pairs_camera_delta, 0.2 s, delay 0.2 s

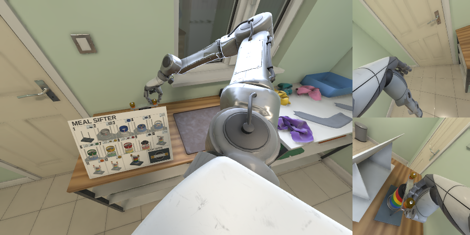R -131 -102 702, 0 70 71, -100 3 -3, 28, tips 15 27 134, 26 71 136, 7 71 136, -11 46 60. L -621 293 67, 0 71 71, 78 44 -44, 104, tips 9 10 133, 25 -112 135, 6 -113 135, -11 -113 131. Base. Head -51 45. Camera 627, 0 -70 -71

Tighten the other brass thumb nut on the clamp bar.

R: position x=+0 y=+0 z=+0 grip=+13 thumb thumb_x=+0 thumb_y=-5 thumb_z=+1 index index_x=-1 index_y=+8 index_z=-1 middle middle_x=+0 middle_y=+8 middle_z=+0 ring ring_x=+0 ring_y=-3 ring_z=+10 | L: position x=+0 y=+0 z=+0 rotation rx=+0.0 ry=+0.0 rz=+0.0 | base forward=+0 left=+0 turn_left=+0.0 | head pan=+0.2 tilt=+0.0
